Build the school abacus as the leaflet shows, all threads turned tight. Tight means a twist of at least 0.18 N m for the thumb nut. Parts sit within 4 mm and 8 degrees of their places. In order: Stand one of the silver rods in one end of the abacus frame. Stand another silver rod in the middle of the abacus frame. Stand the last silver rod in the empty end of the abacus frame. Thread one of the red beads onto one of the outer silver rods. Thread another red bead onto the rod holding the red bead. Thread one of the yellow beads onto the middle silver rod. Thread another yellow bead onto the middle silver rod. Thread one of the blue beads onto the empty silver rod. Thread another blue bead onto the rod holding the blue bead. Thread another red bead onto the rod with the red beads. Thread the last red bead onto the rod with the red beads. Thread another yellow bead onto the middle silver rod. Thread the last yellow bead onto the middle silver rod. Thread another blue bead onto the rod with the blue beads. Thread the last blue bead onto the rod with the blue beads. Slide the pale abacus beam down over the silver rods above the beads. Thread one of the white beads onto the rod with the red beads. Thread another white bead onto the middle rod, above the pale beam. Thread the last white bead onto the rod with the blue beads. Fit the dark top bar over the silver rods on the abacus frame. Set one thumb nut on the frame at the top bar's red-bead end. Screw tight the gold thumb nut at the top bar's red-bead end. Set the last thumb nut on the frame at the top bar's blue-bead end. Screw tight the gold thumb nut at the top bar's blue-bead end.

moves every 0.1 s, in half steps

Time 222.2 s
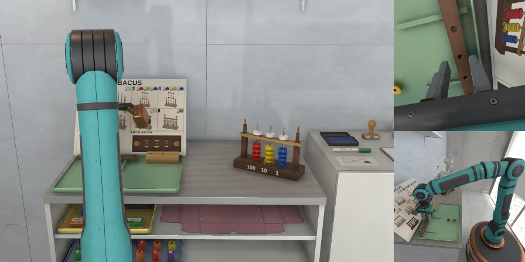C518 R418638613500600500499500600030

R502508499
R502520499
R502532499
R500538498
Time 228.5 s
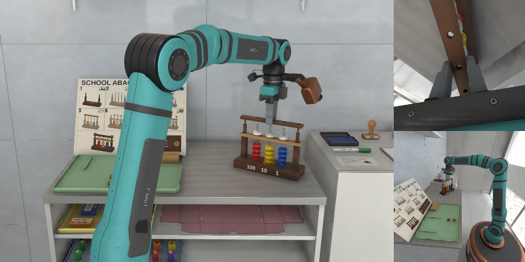C518 R560608597500600500550500587023

R499516498
R498516500
R498516500
R496516499
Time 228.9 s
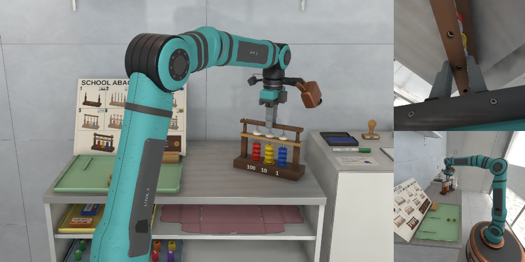C518 R560611597500600500550500587023

hold
hold
hold
R499498498500500500513
hold
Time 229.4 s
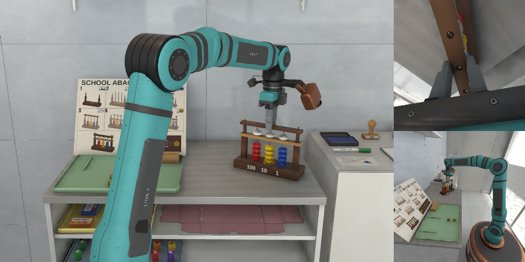C518 R560612597500600500550500586028

hold
hold
R498492500
R498474500
R496450499
